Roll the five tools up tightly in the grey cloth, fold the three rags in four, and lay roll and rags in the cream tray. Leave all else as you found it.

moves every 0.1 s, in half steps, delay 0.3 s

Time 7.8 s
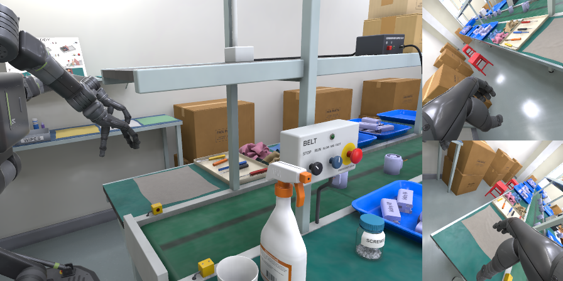C516 R413574488500600500573500569096t515488623i521606624m504606625r487607622l472604602e379484407 L390574591500600500403500477044t515483625i521423625m504423625r488422622l473421609e311519641

B510545423
B509544426
B509541431
B508538436
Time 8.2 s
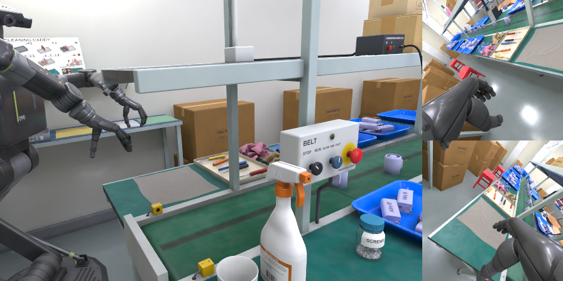C516 R408574484500600500587500549096t515488623i521606624m504606625r487607622l472604602e355484412 L409574589500600500400500501044t515483625i521423625m504423625r488422622l473421609e345519656

B507533443
B505528451
B504523461
B503517471
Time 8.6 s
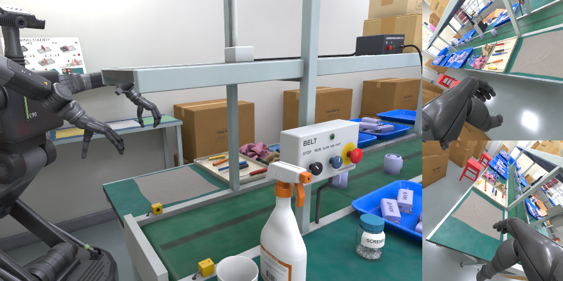C516 R403574481500600500595500531096t515488623i521606624m504606625r487607622l472604602e337484421 L426574583500600500402500521044t515483625i521423625m504423625r488422622l473421609e374519662

R498498499 B502511482
B501505492
hold
hold
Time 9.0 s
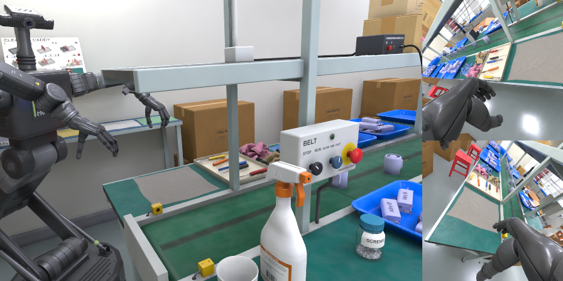C516 R400574479500600500598500520096t515488623i521606624m504606625r487607622l472604602e329484426 L433574578500600500405500532044t515483625i521423625m504423625r488422622l473421609e389519662

hold
hold
hold
hold
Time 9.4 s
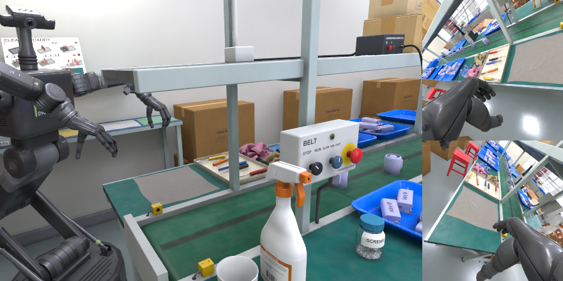C516 R400574478500600500598500519096t515488623i521606624m504606625r487607622l472604602e329484426 L434574578500600500405500532044t515483625i521423625m504423625r488422622l473421609e389519662

hold
hold
B500501499
B501507494
